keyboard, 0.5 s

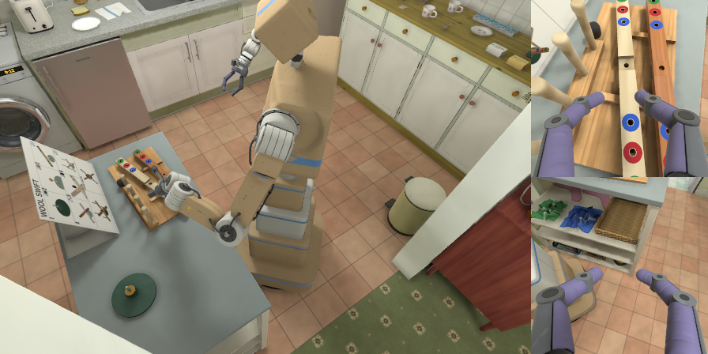R -173 970 1277, -50 65 -58, -76 0 65, 41, tips 0 -29 146, 0 28 147. L -417 1005 706, -57 71 42, 60 0 80, 37, tips 0 27 146, 0 -26 146. Base. Camera 1100, 1 80 60, 100 -1 0

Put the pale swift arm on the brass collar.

R> w1 L> a43 f20 w47 k1 q1 l1
